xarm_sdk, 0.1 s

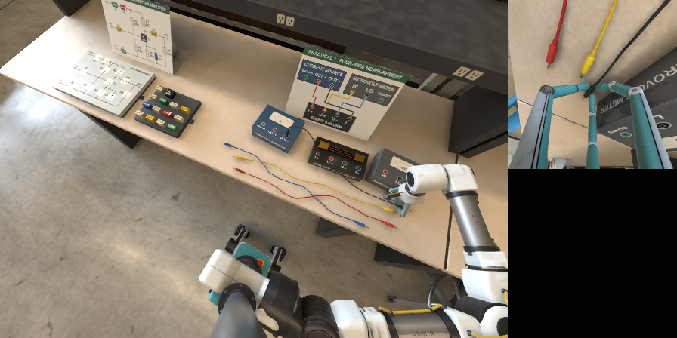R 589 -440 13, 7 -37 -93, 99 10 4, 14, tips 0 -13 199, 9 8 197, -13 8 199. Base. Camera 159 20 848, 32 18 -93, 48 -88 0
arm.set_servo_cartesian([588.9, -439.9, 12.5, 177.7, 21.9, 94.7])
arm.set_gripper_position(68)
arm.move_thumb(0.0, -13.4, 199.4)
arm.move_index(9.0, 7.6, 197.4)
arm.move_middle(-13.0, 7.9, 199.3)
base.move(0.0, 0.0, 0.0)

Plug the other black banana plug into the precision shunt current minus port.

arm.set_servo_cartesian([588.4, -441.8, 8.3, 178.0, 21.9, 94.7])
arm.set_gripper_position(48)
arm.move_thumb(0.0, -12.2, 199.5)
arm.move_index(9.3, 5.2, 198.7)
arm.move_middle(-9.5, 5.6, 199.3)
